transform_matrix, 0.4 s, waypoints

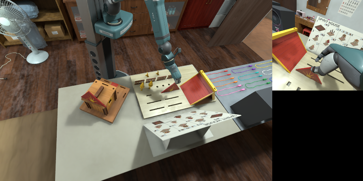R 656 -208 959, 29 25 -92, 65 -76 0, 11, tips 15 28 124, 15 65 126, 7 43 74. Base. Camera 578 -801 1588, -17 52 -84, 90 42 8
matrix: 0.701 0.651 0.293 0.656 0.600 -0.759 0.253 -0.208 0.387 -0.001 -0.922 0.959; gripper: 0.011; thumb: 0.015 0.028 0.124; index: 0.015 0.065 0.126; middle: 0.007 0.043 0.074
base: 0.000 0.000 0.000

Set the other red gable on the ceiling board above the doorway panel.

matrix: 0.698 0.651 0.296 0.655 0.599 -0.759 0.256 -0.206 0.391 -0.001 -0.920 0.908
